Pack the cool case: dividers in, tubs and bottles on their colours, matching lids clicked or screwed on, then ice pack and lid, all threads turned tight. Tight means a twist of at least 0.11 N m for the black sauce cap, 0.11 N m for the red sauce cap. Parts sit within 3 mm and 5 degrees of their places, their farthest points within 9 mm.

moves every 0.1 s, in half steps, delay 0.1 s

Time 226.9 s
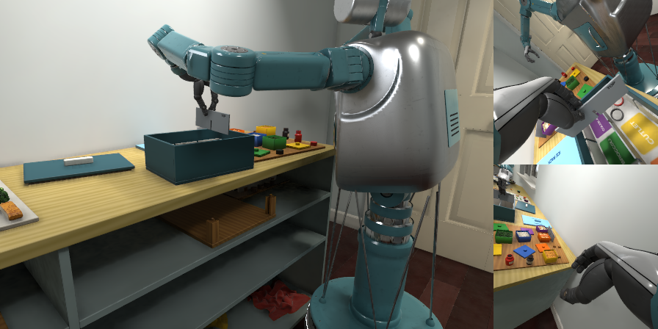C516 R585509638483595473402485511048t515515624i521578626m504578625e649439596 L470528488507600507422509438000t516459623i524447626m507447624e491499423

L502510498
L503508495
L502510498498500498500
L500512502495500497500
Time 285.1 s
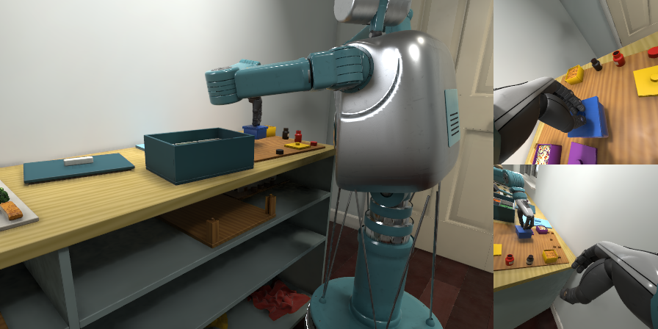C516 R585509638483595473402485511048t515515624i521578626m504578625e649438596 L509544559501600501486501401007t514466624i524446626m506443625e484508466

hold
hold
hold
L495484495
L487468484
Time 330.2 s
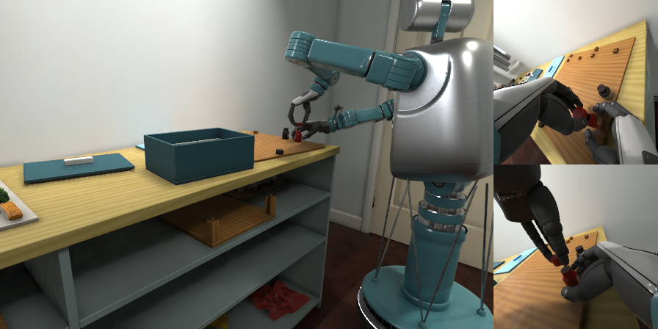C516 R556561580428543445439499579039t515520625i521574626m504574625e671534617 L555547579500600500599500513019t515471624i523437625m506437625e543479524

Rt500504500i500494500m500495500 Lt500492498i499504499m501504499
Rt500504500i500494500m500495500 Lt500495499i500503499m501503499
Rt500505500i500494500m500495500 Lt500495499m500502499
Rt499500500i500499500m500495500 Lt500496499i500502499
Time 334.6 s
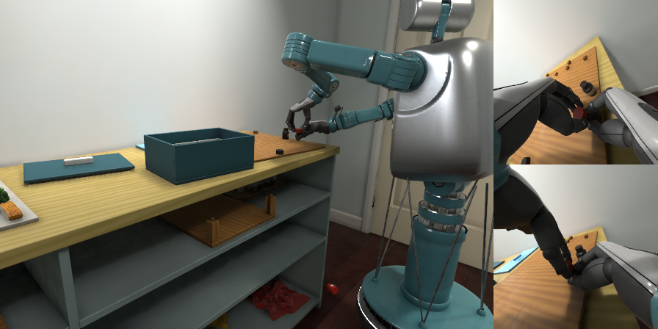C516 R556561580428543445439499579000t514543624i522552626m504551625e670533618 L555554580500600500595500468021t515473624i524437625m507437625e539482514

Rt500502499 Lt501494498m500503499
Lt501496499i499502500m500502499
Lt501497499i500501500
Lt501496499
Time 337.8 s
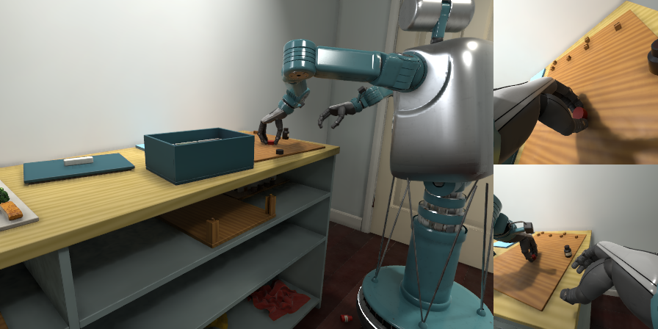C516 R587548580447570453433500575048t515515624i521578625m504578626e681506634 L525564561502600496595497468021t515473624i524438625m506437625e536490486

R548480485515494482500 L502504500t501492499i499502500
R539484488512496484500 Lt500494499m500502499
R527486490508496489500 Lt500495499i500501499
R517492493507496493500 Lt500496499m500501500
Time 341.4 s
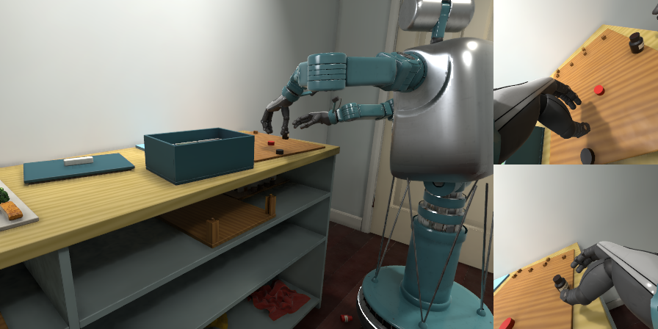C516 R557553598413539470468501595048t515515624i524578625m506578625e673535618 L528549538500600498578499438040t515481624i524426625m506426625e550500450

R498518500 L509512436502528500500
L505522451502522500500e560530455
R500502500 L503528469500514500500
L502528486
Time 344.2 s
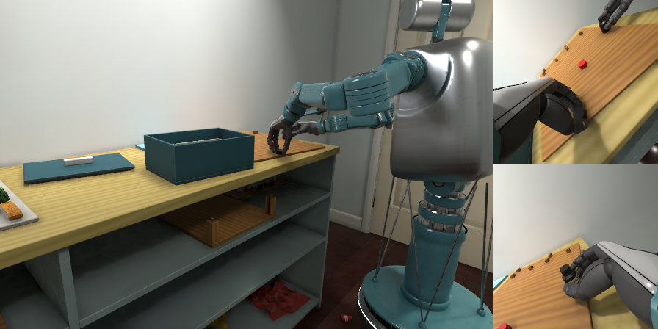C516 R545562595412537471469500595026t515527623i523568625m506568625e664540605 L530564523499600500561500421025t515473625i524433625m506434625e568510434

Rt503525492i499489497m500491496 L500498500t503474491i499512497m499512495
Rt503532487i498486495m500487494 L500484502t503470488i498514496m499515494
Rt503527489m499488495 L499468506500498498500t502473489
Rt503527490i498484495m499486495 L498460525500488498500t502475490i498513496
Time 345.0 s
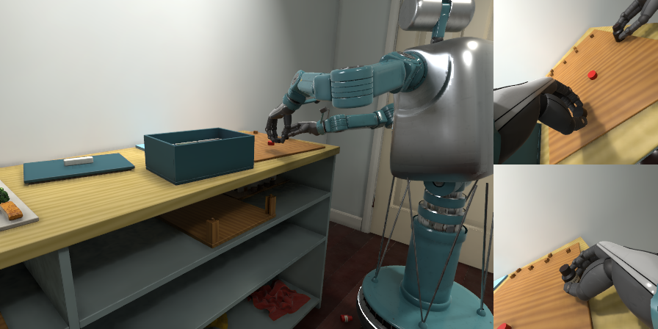C516 R545562595411537472469500595023t515529623i524567625m506567625e664540605 L529554531500600500572500431019t516469624i524435625m506435625e558505441

Rt501513497i499492498m500494498 L495482572500462500500t500490498i499505499m500506498
Rt501510497i499493498m500495498 L498484571500462500500t500492498i499504499m500505498
L500484571500462500500m500506498
Rt501512497 L504484570500462500500t501492498i499503499m500505498e458444613
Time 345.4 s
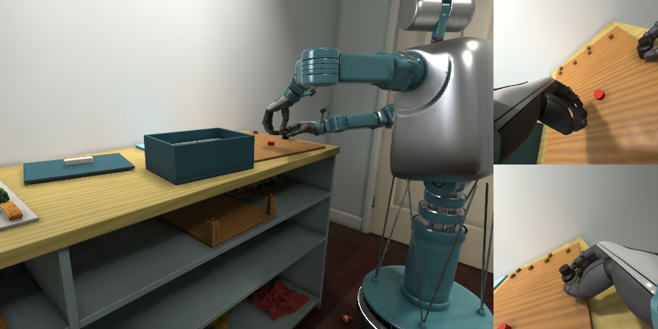C516 R545562595411537472469500595024t516527624i524567625m507567625e664540605 L528550546500600500588500453021t515470624i524435625m506435625e543494461

Rt501518495i499490497m499492497 L506484570502462502500e470446614
Rt502522493i499488496m499490496 L510484567502462502500
Rt502523492i498487496m499489496 L512486567500462500500t501491497
Rt502523493 L516484568500462500500t501490497i499504499m500506498
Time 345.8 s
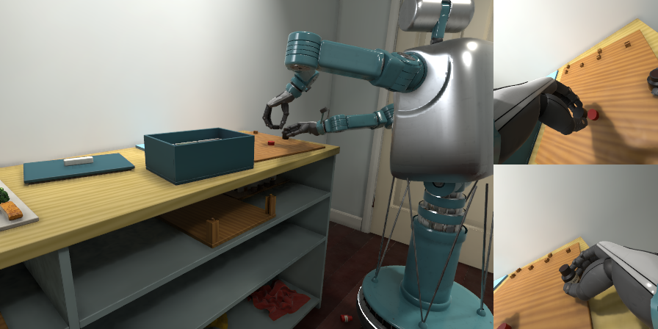C516 R545562595411537471469500595024t516528624i524567625m506567624e664541606 L529547560500600500598500479021t515471624i523435625m506435625e537484485

L520484568500462500500t501489497i499505499
L524484565500462500500t501485496i499507498m500508497
Rt502521493i499488497m500491497 L526486565502462500500t501483495i499508498m500509497
Rt501519494i499489497m500492497 L528488565502462500500
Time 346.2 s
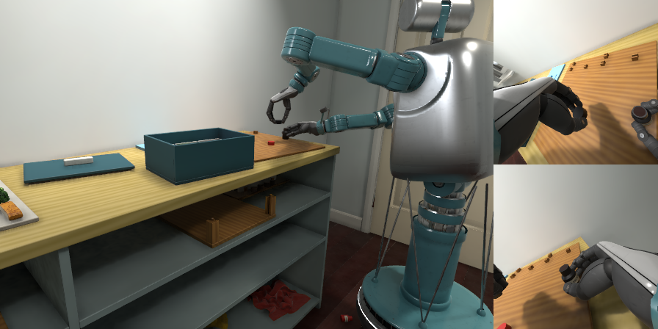C516 R545562595411537472469500595023t516528624i524567625m506566624e664541606 L533544572500600500600500503021t515470624i523435625m506435625e538479507

Rt501517495i499490498m500492498 L530492564500464500500t501485496
Rt501516496m499493498 L529496560500466500500t502486496i499507498e538496589
Rt501515496i498491498 L528500552500470500500t501487496i499506498m500508497
Rt501513497i499492498m500494498 L523510543500474500500t501488497i499505499m500507498
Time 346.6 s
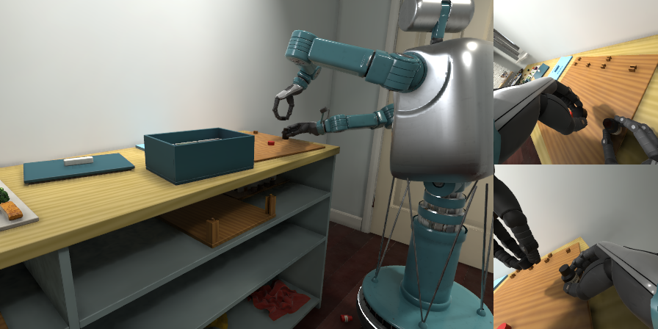C516 R545562595411537472469500595024t516528624i524567626m506567625e664541606 L540542587500600500595500532020t515470624i523435625m506435625e545478527

Rt501511497i499494498m500496498 L517522534500480500500t501489497i500504499m500506498
Rt500509498m500496499 L509526519t501490497
Rm500497499 L503522506t501491498
Rt500512497i499493498m500495499 L500514500502500500500i499504499m500506498
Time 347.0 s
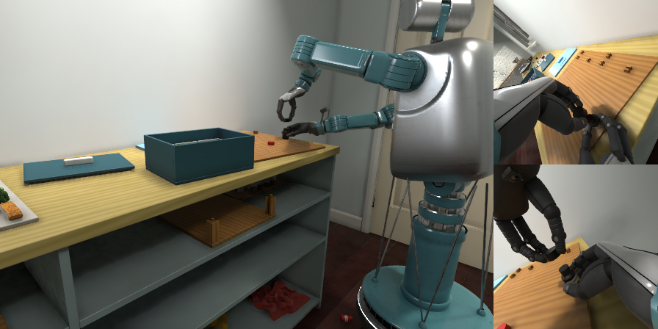C516 R545562595411537471469500595024t516527624i524567625m506567625e664540606 L544544594500600500589500546020t515470624i524435625m506435625e550481537

Rt501514496i499492498m500494498 Lt501492498i499503499
Rt501515496 Lm500505498
Rt501516496i499491498m499493498
hold
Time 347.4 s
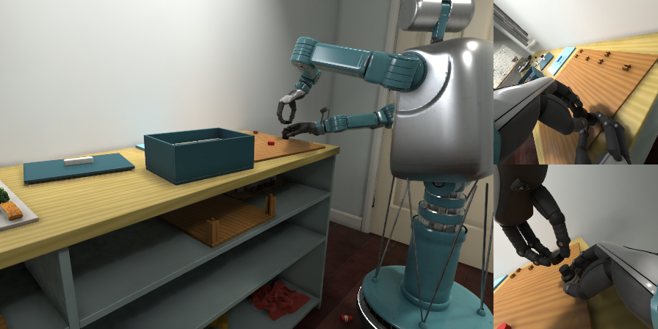C516 R545562595412537471469500595024t516527624i524567625m507567625e664540606 L544547595500600501589499546021t515471624i524435625m506435625e550482537

L500506498t501490498i499504499m500506498
Rt501514496 L500516498498498500500
Rt500513497i498492498m500494498 L500522498
Rt500511497m500495498 L500518500
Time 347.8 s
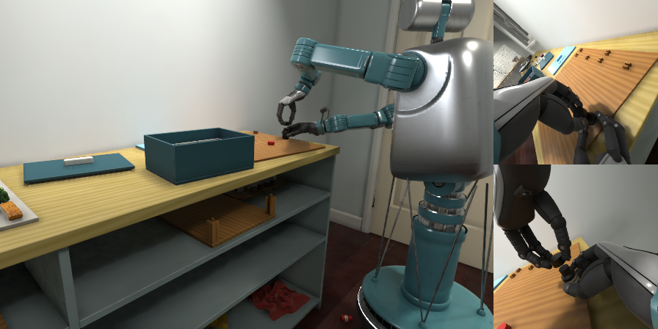C516 R545562595411537472469500595024t516528624i524567625m506567625e664540606 L544549594500600500588500547021t515471624i523435625m507435625e550483538

Ri499493498 L500512500500508500500t501491498i500503499m500505498
Rt500510498 L500510500500520500500t501492498m500504498
Rt500511497m500495499 L500508500500530500500t501493498
Rt501513497 L500508500500536500500i499502500
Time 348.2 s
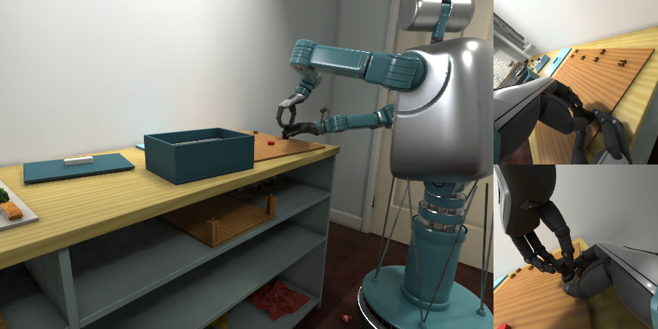C516 R545562595411537471469500595024t516527624i524567625m506566625e664540606 L544552594500600499592500538021t515471624i524435625m507435625e549484537

L500508500500538500500t501491498i499503500m499505499e486492474
L500508500500540500500t501489497i499505499m499507498e489490477
Rt500512497 L500506500500540500500t501488497
L500504500502538500500t500490498m500506498
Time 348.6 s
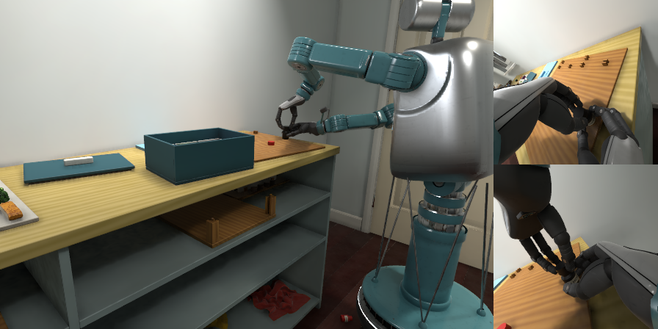C516 R545562595412537471469500595024t516527624i524567625m507567625e664540605 L544553594500600499599500511021t516471624i524435625m506436625e547483532

Rt500510497 L500504500502538500500t500491498i499504499m500505498
Rt500510498 L500506500500538500500t500492498i499503499m500504499
Rm500496499 L500506500500530500500t500493498i500502499m500503499
Rt500511497m500495498 Lt499494498
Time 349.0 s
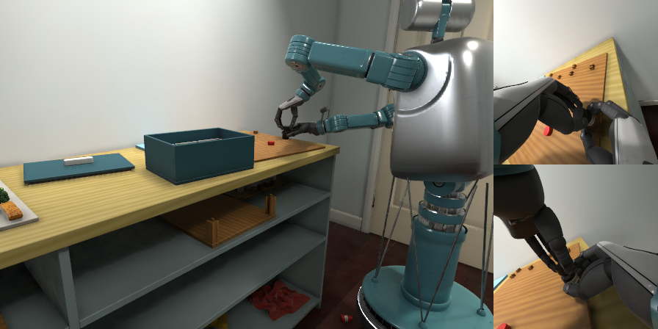C516 R545562595411537472469500595024t516527624i524567625m507567625e664540605 L544553594499600500599501487021t516471624i523435625m506436625e544482526

hold
Lt500490497i499504499m500505498
Lt501484496i499506499m500508498
Rt501514496i499492498m499494498 L500504500500508498500t501481495i499508498m500509497
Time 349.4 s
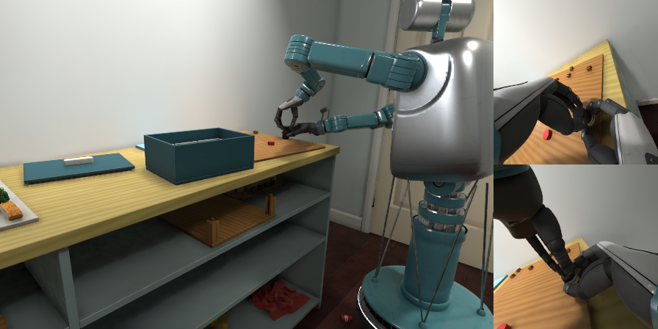C516 R545562595411537472469500595024t516527624i524567625m507567625e664540605 L544553594499600500598501480021t515471624i524435625m506436625e543482524

L500504500498544498500e486496464
Rt501515496i499491498 L498504500498584500500t501484495i499507498
L498504500500606500500t501487496i499505498m500506497e475500415
L500504500500610498500t500490497i499504499m500505498
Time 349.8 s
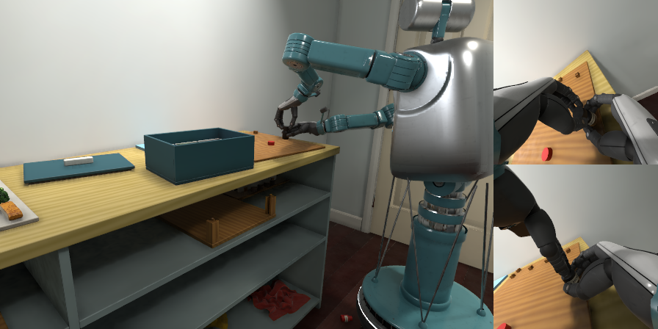C516 R545562595411537472469500595024t516528624i524567625m506567625e664540605 L544553594499600500583500444020t515470624i524436625m506436625e540482517

Rt500514497 L500504500500600498500t500491498i499503500m500504499
L500504500500588498500t500490497m500505498e493498456
Rt500512497i498492498 L500504498500580498500t501489497i499504499m500506498e498490476
Rt500511497i499493498m500495498 L498504500502572498500t501490498
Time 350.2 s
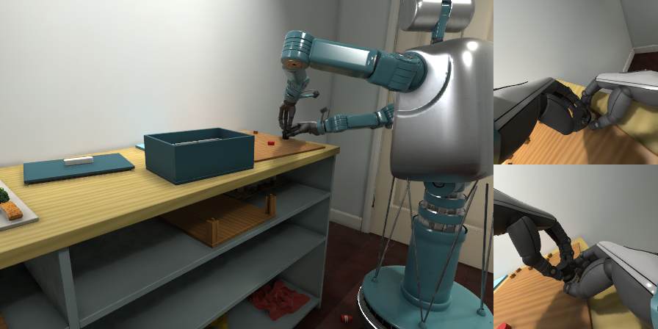C516 R546562595411537472469500595024t516527624i524567626m506567625e664541606 L544553594500600499528499404020t515471624i523435625m506436625e537482504

Rt500509498i499494499m500496499 L498504502502566500500m501505499e495528493
Rt500508498m500497499 L498504502500566500500e493550495
L498504500500572500500i500503499e493570507
R498502500t500508498i499495498 L498504500500580498500t500491498i500502500m500504499e497578523
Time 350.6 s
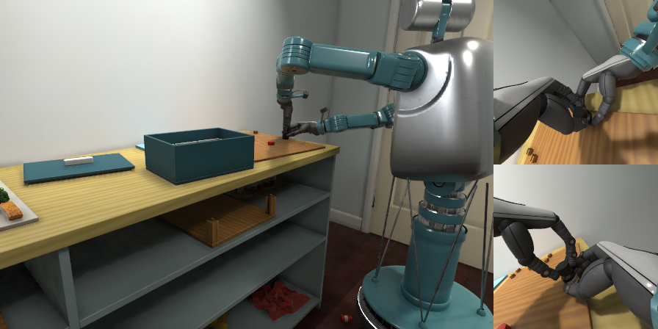C516 R546562595411537472470500595025t515527624i524567626m506567625e664540605 L544553594499600500479500402021t515472625i523436625m507436625e536486502

Rt500507498 L500504500500588498500t500493498i500501500m500503499
Rt500508498 L500504500500600498500t499495498m500502499
Rt500512497i499493499m500496499 L502504502498608498500t499496499
Rt501518495i499490498m500493498 L502504502498612498500t499495499
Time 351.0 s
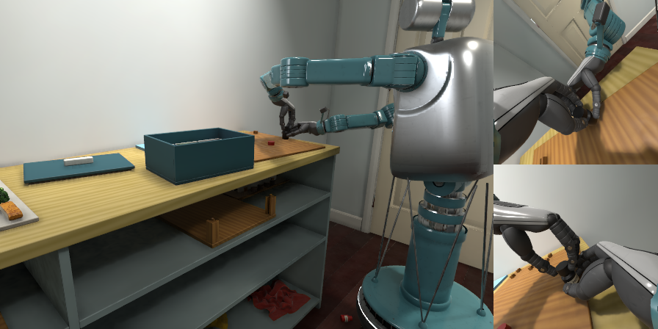C516 R545562595411537472469500595025t516527624i524567625m506567625e664540605 L543553594499600501430500429021t515471624i524435625m507435625e537498510

Rt501520494i499489497m500492497 L502502500498600498500t500496499
Rt501518495m500492498 L502500500498560498500t500499500i500501500m500501500
Rt501516495i499491497m500494498 L502498500498508500500t500501500i500499500m500499500
Rt500514496i499492498 L500500500500452500500t500501500i500498500m500498500e474494445
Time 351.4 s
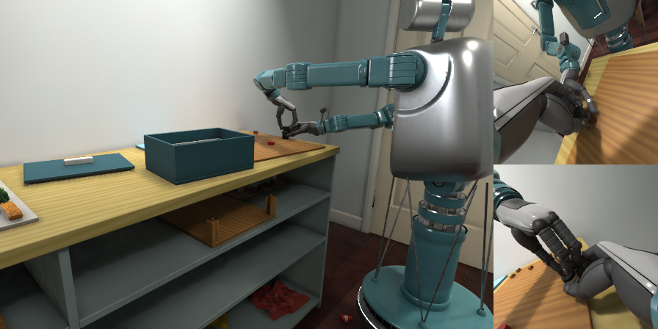C516 R545562595411537472469500595024t516527624i524566625m507566625e664540605 L544554594500600500401500486023t516473624i524435625m507435625e544501529

Rt500513496i499493498m499495498 L500500500500412500500t500501500i500497500m500497500
Rt500513497 L500500498500394500500t500502500i500497500m500497500
Rt500514497 L502498500500394500500t500504500i500496500m500495500e475482403
Rt501515496i498491498m500494498 L502498500502402498500t500504500i500496500
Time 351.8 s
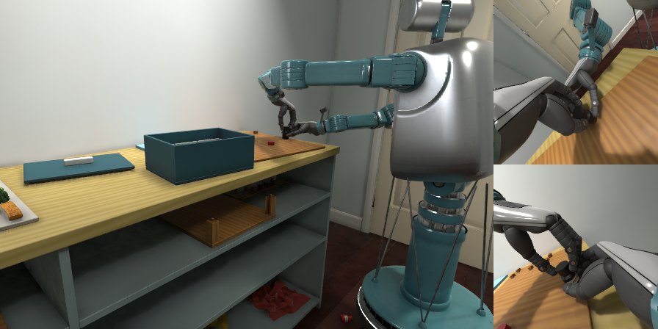C516 R545562595412537471469500595024t516527624i524567625m506566625e664541606 L543554594499600499427499432028t515475624i524431625m507432625e538500514

Ri498492498 L500498500502408498500e492464445
Rt501514497i499492498m500495499 L500500500502416498500
Rt500513497 L502498500502422500500
Rt500512497i499493498 L502500500502424500500e501472494
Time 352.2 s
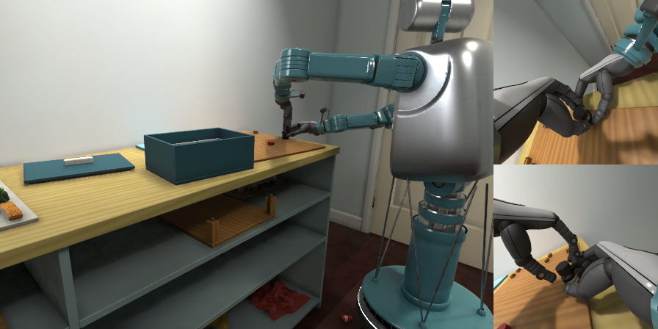C516 R545562595412537471469500595024t516527624i524567625m507566625e664541606 L543554594499600499475499403034t515478624i524428625m507428625e536493501

Rt500510498m500496499 L500500502500422500500
Rt500509498i499494499m500497499 L498500502500420498500
Rt500508498i499495499 L498498502502414500500e505492532
Rt500507498m500498499 L498498500502404500500
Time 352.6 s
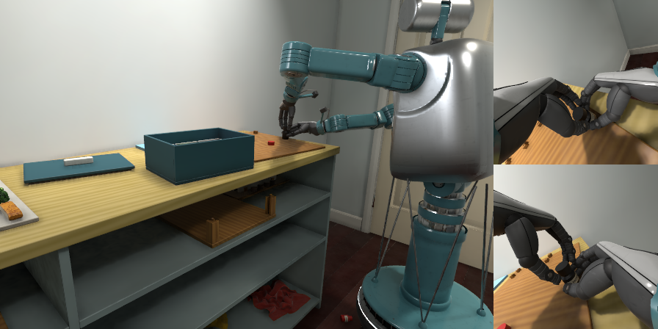C516 R545562595412537471469500595025t515527624i524567625m507567625e664541606 L544553594500600499530499405035t515478624i524428625m507428625e536489501

Ri500496499 L500498502502396502500
L500502502500392500500e519496588
Rt500510498i499494498m500496499 L498500502500390500500
Rt501514497i499492498m499494499 L498498502500390500500
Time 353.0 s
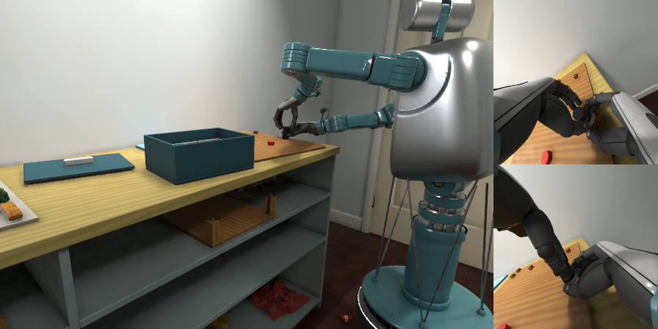C516 R545562595412537471469500595025t516527624i524567626m507567625e664540605 L544553594500600500585500448035t515478624i524428625m507428625e538488514

Rt501516496i499491498m499494498 L500500500498392500500t500498500e538510591
Rt501515496i499492498 L502502500498392500500t500494499i500502500m499502500
Rt500513497m500495498 L502502500498406500500t500496500i500503500m500503500e541498571
Rt500511497i499494498m500496499 L502504500500444500500t500496500i500504500m500504500
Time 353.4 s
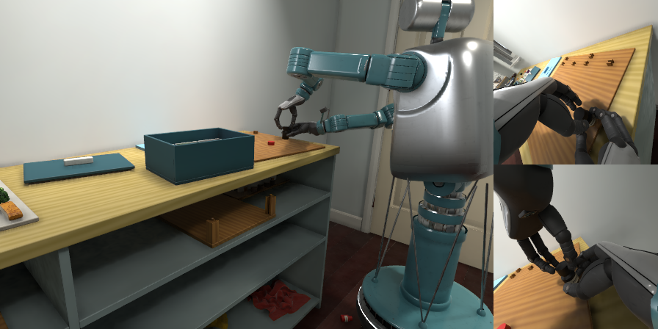C516 R545562595411537472469500595024t516527624i524567626m506566625e664540606 L544553594500600500595500532030t515474624i524429625m506429625e546490533

Rt500510497m500497499 Lt500497500i500505500m500504500
Rt500509498 Li500505500m500504500
Rt500510498 L500502500500512500500t500492498i500503499m500503499
Rt501514496i499492498m500495498 L500502500500552500500t502480493i499508497m499508496e481486466
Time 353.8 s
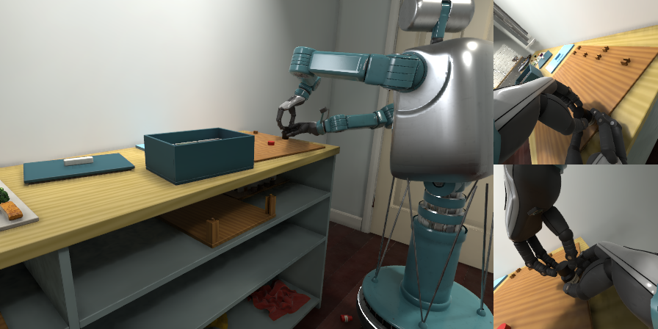C516 R545562595412537472469500595025t516527624i524567625m506567625e664541606 L544553594500600500589500546024t516473624i524434625m506434625e549489538

Rt501516496m500494498 L498502500500588500500t503471488i498512495m499512494
L498500498500604500500t502473489i498512496e462480423
Rt500515496 L498500500500608500500t502473489i498514496m500512495
Rt500513497m500495499 L500500500500610500500
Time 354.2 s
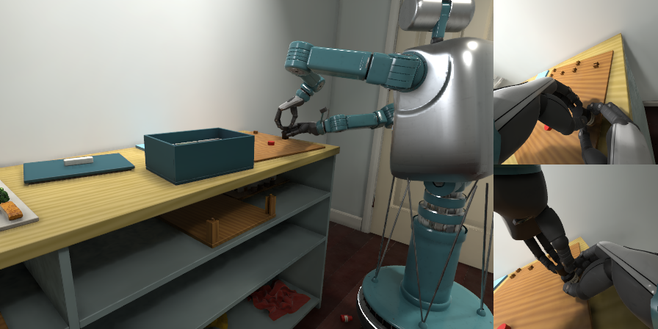C516 R545562595411537472469500595024t516528624i524567625m507566625e664540605 L544554594500600500599500487018t517468623i524435624m506435624e544486528

Rt499512497 L500500500500610500500t501475490i498513496e472498407
Rt499511497i499492498 L498500500500608500500t501478492i498511497m500510497
Rt499510497i499493498m499496498 L498502500500606500500t500481493i498509497m500508497
Rt499509498m499496499 L500502500500596498500t500484495i499508498m500507498e492498447
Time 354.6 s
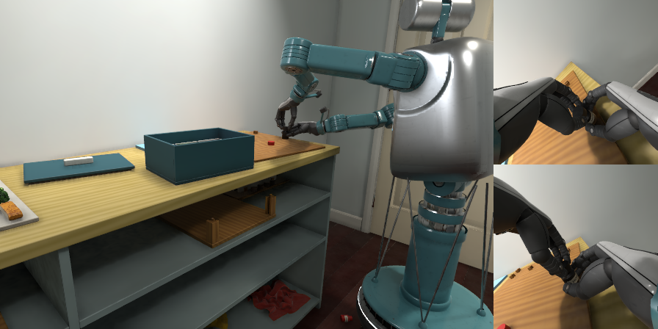C516 R545562595411537472470500595024t516527624i524567625m507567625e664540605 L544554594500600499569500427019t516469623i524435625m506435624e538486509

L500502500500586498500t499486496i499507498m500506498
Rt500513497i499492498m500495499 L500502500502578498500t499486496e499494482
Rt500514496m500494498 L498502500502572500500t499487496i499506498m500505498
L498502502500570500500t500487496i499505498
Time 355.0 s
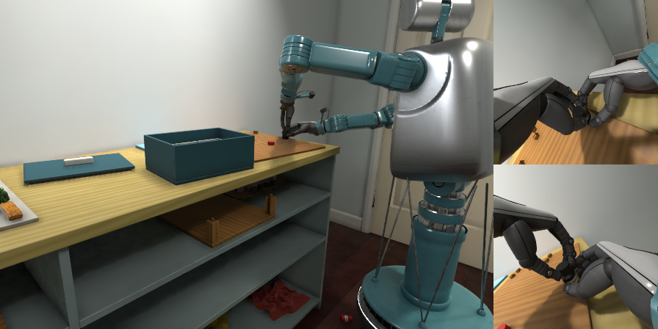C516 R545562595411537471469500595024t516527624i524567625m506567625e664540606 L544554594500600499512499401020t515469624i523435625m506435624e536485501

Rt500512497m500495498 L498502502500574500500e496552511
L500500502500582500500t500483494i499507498m500507497e497568523
L500502500500590500500t501480493i499509498m500508497
L500502500500598500500t501478492i499510497m500509496
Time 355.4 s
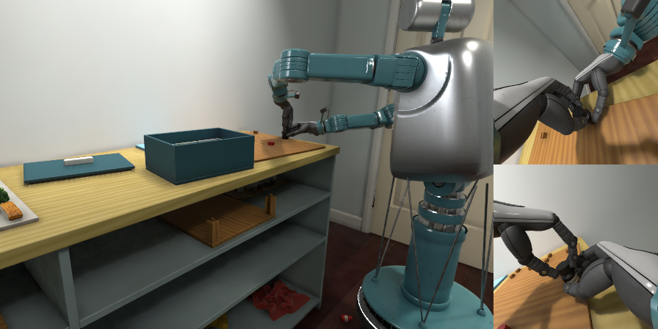C516 R545562595411537472470500595024t516528624i524567625m507567625e664540606 L544554594499600500453499412019t515469623i523435624m506435624e536494503

L500502502500604498500t501476491i499512497m500511496
L500502502500608498500t501477492
L502500500500604500500t500483494i499509497m500508497
L504500499498568500500t500494498i499503499m500503499
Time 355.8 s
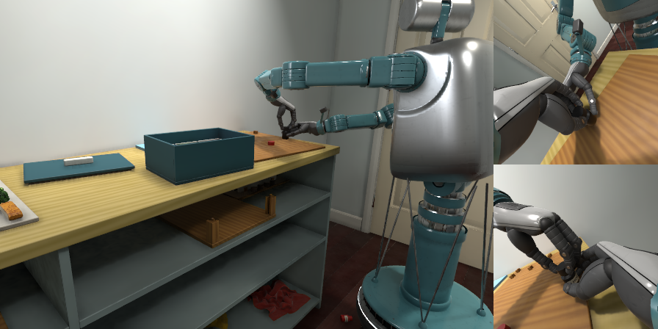C516 R545562595411537472470500595024t516527624i524567625m507567625e664540606 L543554594501600501406501467019t516469623i524436625m506435624e540500520

L504498499498520500500t500500499i499499500m500499500
L502498498498462502500t500501500i500498500m500498500e479490457
L500500498498418502500i500497500m500497500
L500500498498396500500t500501500i500497500m500497500
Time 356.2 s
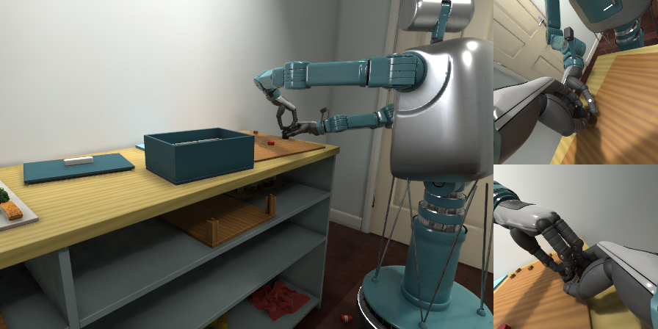C516 R545562595411537471469500595024t516527624i524567625m507567625e664540606 L544554594500600501403500475023t515472623i524434625m506434624e542500526

L500500500500394498500t501502500i500496500m500497500e474482397
L500498500502402500500i500499500
L500498500502408500500e491462439
L500500500502414500500t500502500
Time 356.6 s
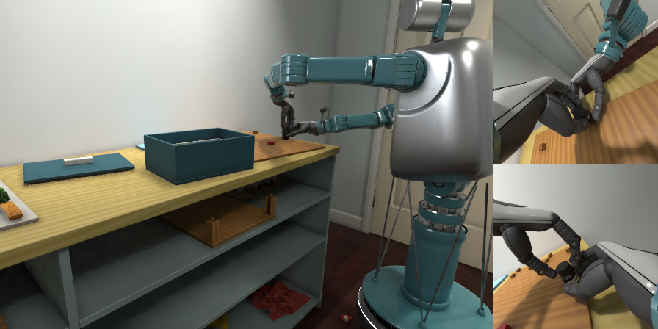C516 R545562595412537471469500595024t515527624i524567625m507567625e664540605 L544554594499600500452499413029t516474624i524431625m506431624e536497506

L502500500502422500500t500503500i500499500m500499500
L502500500500426498500i500498501m500498501e502466488
L500500500500424498500t500502501
L500500502500420500500
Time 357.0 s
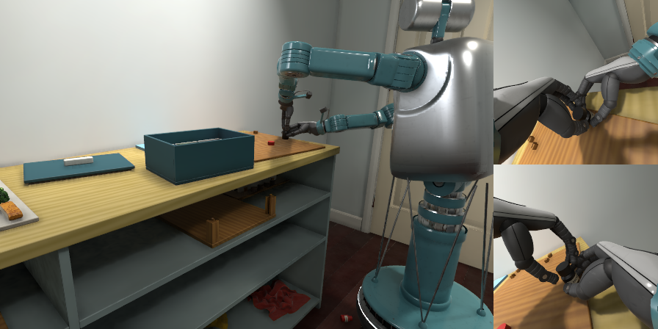C516 R545562595412537471469500595024t515527624i524567625m507567625e664540605 L544554594500600499506499400033t516477624i524429625m506429625e536489500

L498500502502418500500t500501500i500499500e502494524
L498498502502410500500t500501500
L498498502500398500500
L500498502500392502500e519492584
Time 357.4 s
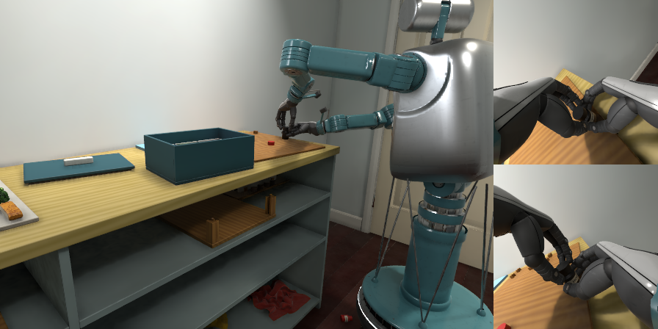C516 R545562595412537471469500595024t516527624i524567625m507567625e664541606 L544554594500600499555499416034t515478624i524429625m506429625e537487505

Rt501513497i498492498 L498500502500392502500
L498500502500392500500
L500502500500390500500t500498500i500502500m501501500e536510590
L502502500500390500500t500495499m500502499
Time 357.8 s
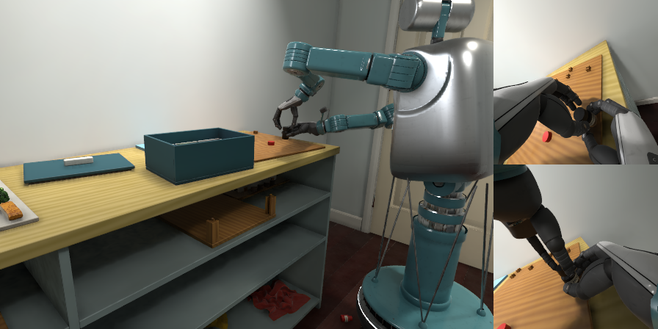C516 R545562595411537471469500595024t516527624i524567625m507567625e664540606 L543554594500600500599500488035t515478624i524428625m506429625e541487523

L502500500498396500500t500499500i500501500m500501500e542510575
L502502500498432498500
L502500502500472500500
Rt501512497i499493498
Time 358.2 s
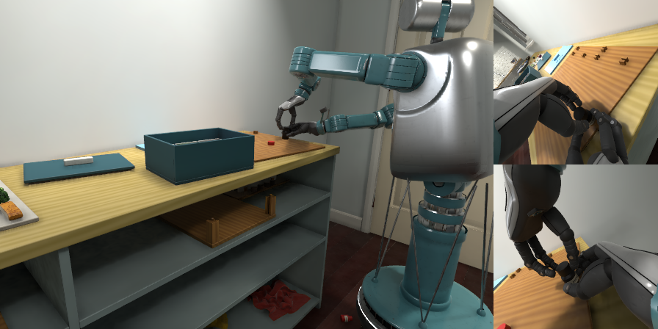C516 R545562595411537471469500595024t516527624i523567625m507567625e664540605 L544554594500600500590500544031t515476624i524430625m506430625e549489537

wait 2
L500502500t500496500i500505500m500505500
hold
L500502498t500496500i500505500m500505500
L500502500500508500500t500497500m500502500
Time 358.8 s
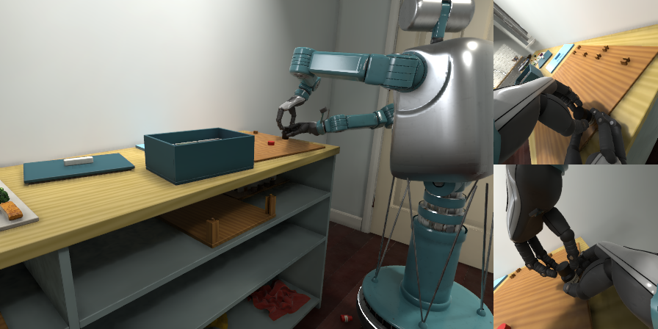C516 R545562595412537471469500595024t516527624i523567625m507567625e664540606 L544554594500600500588500547026t515474624i524433625m506433625e549490538

L500502500500540500500t501486496i499507498m500506497e487486478
L500502500500572500500t502472489i498514495m500512494
L498502498500590500500t504466484i497518493m499516492
Rt501513496i499492498 L498500500500596500500t503467485e467484428
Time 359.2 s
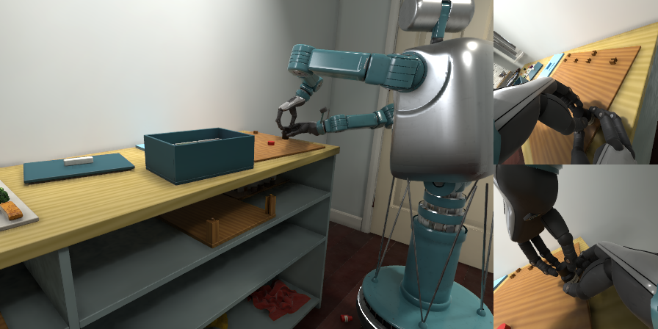C516 R545562595411537471469500595024t516527624i523567625m507567625e664541606 L544554594500600500598500522019t516470624i524436625m506436624e546487533

L500500500500596500500t503467485i497519493m499517493
L500500500500594500500t503468486
Rt500515496i499491498m500494498 L498500500500594500500t503470487i497518494m501515494e476500419
Rt500517495i499490498m499493498 L498500500500590500500t502472489i497516495m501513495
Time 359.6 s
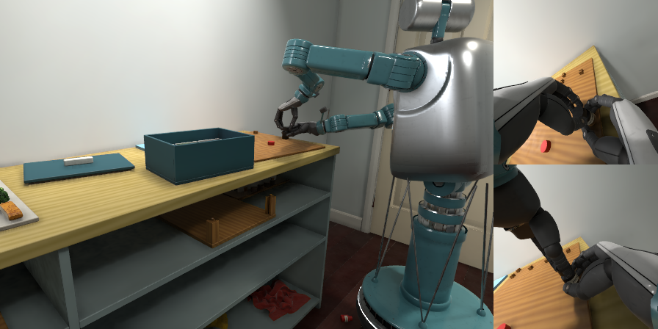C516 R545562595411537472469500595024t516527624i524567625m507567625e664540605 L544554594499600500589500455018t516469623i524436625m505437624e540486517

Rt501518495m499492498 L500500500500558500500t502476491i498514496m501511496
Lt501479493i499512496m500510496
Rt500516496m500493498 Lt501482494i499510496m500509496
Rt500514496i499491498m500494498 Lt501485495i498509497m500508497
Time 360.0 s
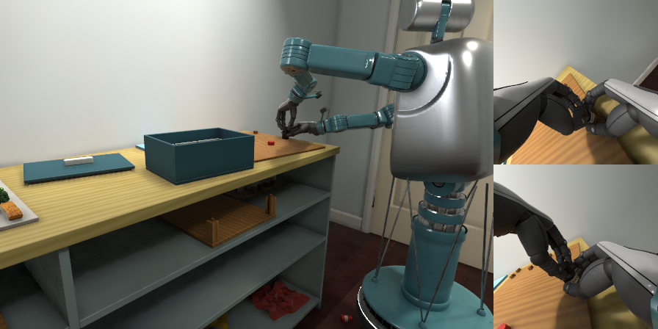C516 R545562595411537472469500595024t516528624i524567626m506566625e664540606 L544554594499600500562501422019t515470624i524436625m506436625e537486508

Rt500512497i499493498m500496498 Lt501485496i498508498m500507498
Rt500510498m500497499 Lt502482494i498509497m500508496
Rt500508498i499495498 L500500500500506500500t502480494i498511497m499510496
L500502500500540498500i498510497
